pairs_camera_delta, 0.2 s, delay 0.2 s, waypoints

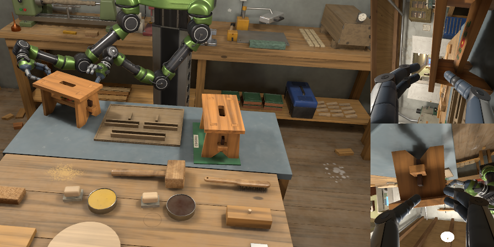R -746 -247 1796, 83 56 -8, 43 -53 73, 45, tips 0 -31 145, 12 30 146, -12 31 146. L -493 -238 1775, -27 45 -85, -8 87 48, 47, tips 0 32 145, 12 -32 147, -12 -32 147. Base. Camera 1882, 4 -82 -57

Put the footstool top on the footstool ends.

R: position x=+0 y=+0 z=+0 rotation rx=-0.4 ry=+0.2 rz=-0.3 grip=+1 thumb thumb_x=+0 thumb_y=+0 thumb_z=+0 index index_x=+0 index_y=+1 index_z=+0 middle middle_x=+0 middle_y=+1 middle_z=+0 | L: position x=+13 y=-4 z=+8 rotation rx=-0.2 ry=-0.4 rz=-0.2 grip=+1 thumb thumb_x=+0 thumb_y=+0 thumb_z=+0 index index_x=+0 index_y=+0 index_z=+0 middle middle_x=+0 middle_y=-1 middle_z=+0 | base forward=+0 left=+0 turn_left=+0.0
